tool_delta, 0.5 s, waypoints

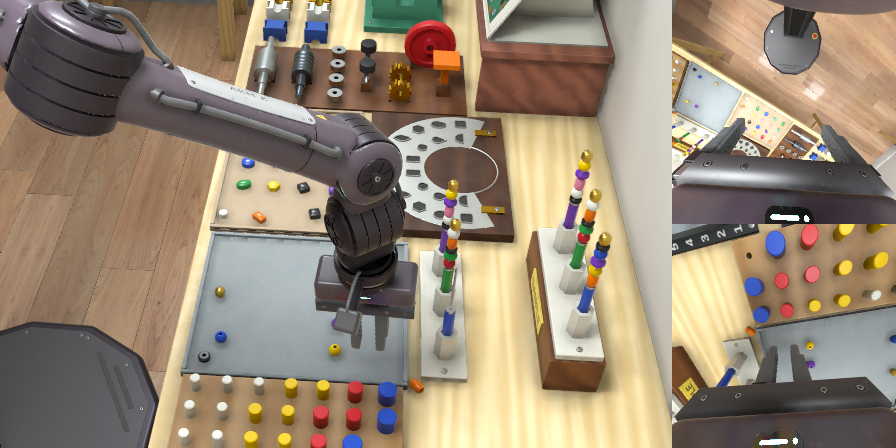R 56 859 703, 7 100 6, -99 6 15, 18. L -278 509 1105, 0 100 0, -42 0 91, 110. Base. Camera 922, 1 69 72, 100 -2 0

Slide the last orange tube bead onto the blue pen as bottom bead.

R516458499504492434500 L500500500 B500500500
